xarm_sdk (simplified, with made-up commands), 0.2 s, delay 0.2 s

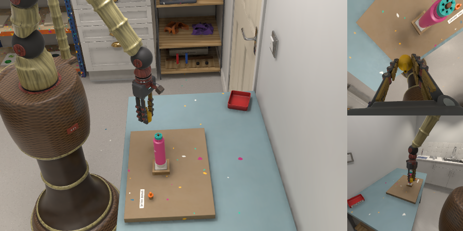R 492 187 206, -1 -1 -100, 11 -99 1, 38. Base. Camera 1429 -667 1275, -52 56 -65, 76 65 -4
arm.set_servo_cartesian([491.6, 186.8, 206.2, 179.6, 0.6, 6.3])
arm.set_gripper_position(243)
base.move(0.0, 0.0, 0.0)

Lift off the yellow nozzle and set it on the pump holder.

arm.set_servo_cartesian([491.3, 187.2, 99.8, 179.8, 0.5, 6.2])
arm.set_gripper_position(180)
